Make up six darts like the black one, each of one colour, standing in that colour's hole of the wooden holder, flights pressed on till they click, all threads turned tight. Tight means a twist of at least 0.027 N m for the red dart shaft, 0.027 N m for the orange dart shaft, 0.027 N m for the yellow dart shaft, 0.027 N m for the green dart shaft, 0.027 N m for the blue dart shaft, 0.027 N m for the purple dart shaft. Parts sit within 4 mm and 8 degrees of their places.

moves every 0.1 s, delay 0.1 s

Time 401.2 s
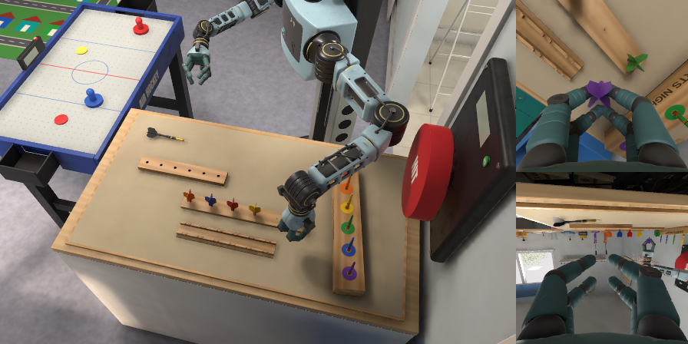C554 R446752544492519402600500492015t518484631i519516631m481516631r481484631e501749655 L529757390500600500580500560000t518506630i519490631m481496630r481505630e588698439

L528486485500433500500
L526486487500433500500e506501502
L525486489500433499500e506502503
L523486490499432499500
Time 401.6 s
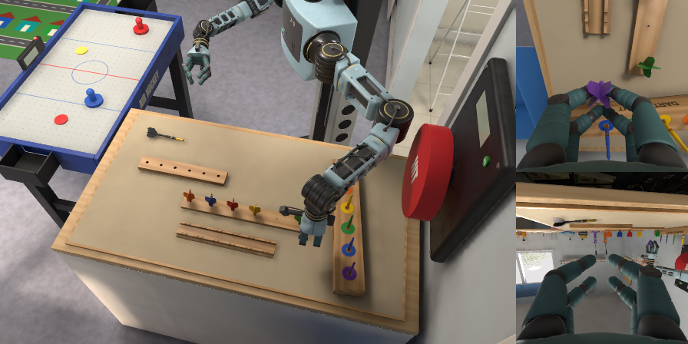C554 R446752544492519402600500492015t518484631i519516631m481516631r481484631e501749655 L538752384500600500512500599000t518506630i519490631m481496630r481505630e590698440

L521486490499432499500t500469477i500546457
L520486489499432500500
L519486489500432500500
L519486488500433500500
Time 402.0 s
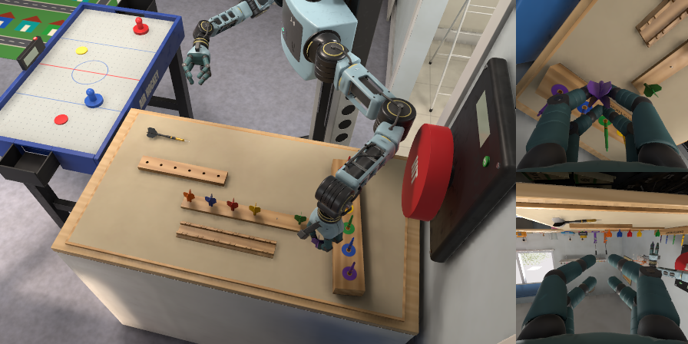C554 R446752544492519402600500492015t518484631i519516631m481516631r481484631e501748655 L546748380500600500437500578000t518506630i519490631m481496630r481505630e592697441

L518486487500433500500e497502498
L518486486499433500500
L518486485499432499500
L519486484500432499500
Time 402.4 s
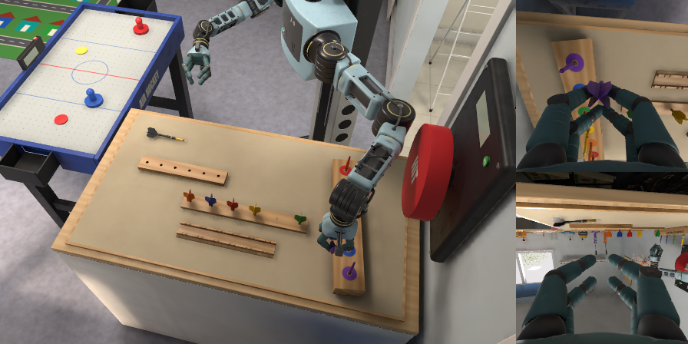C554 R446752544492519402600500492015t518484631i519516631m481516631r481484631e501748655 L552743375500600500400500509000t518506630i519490631m481496630r481505630e591697440

L520488484500436499500
L519491485499442500500
L516495489499455500500
L511499493499470499500
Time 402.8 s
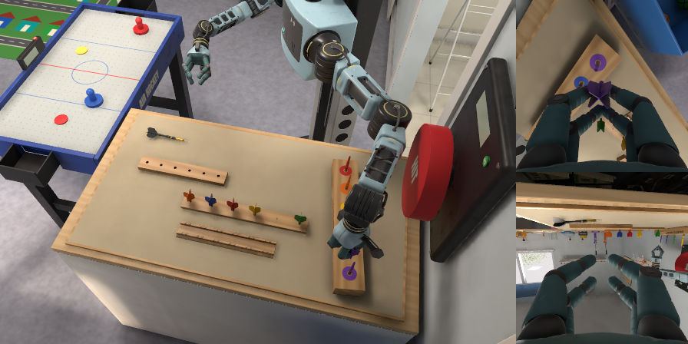C554 R446752544492519402600500492015t518484631i519516631m481516631r481484631e501748655 L558740369500600500421500439000t518506630i519490631m481496630r481505630e588697439

L506500497500484499500
L503501499500493500500
hold
hold
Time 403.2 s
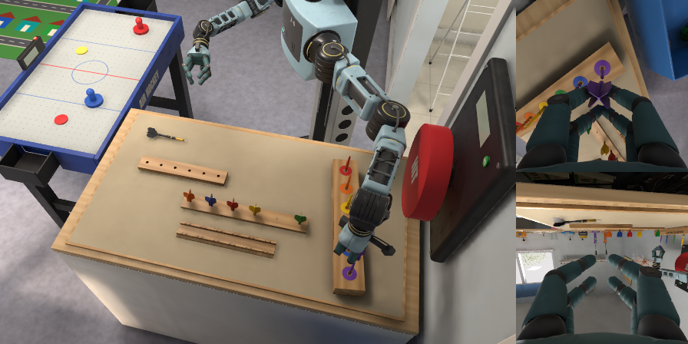C554 R446752544492519402600500492015t518484631i519516631m481516631r481484631e501748655 L560740367500600500435500424000t518506630i519490631m481496630r481505630e587696438

hold
hold
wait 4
L500500501500500498500
L500502500501500496500
